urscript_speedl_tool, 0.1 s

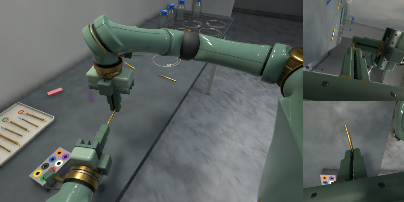R -106 380 413, 0 100 1, 98 1 -22, 4. L -124 390 330, 15 0 99, 0 -100 0, 3. Camera 517, 0 66 75, 100 0 0

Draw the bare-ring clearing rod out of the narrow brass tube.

speedl(in_tool([0.000, 0.000, 0.000, 0.00, 0.00, 0.00]), a=5) # right
rq_move(254) # right
speedl(in_tool([0.010, 0.002, -0.110, 0.00, 0.00, 0.00]), a=5) # left
rq_move(255) # left
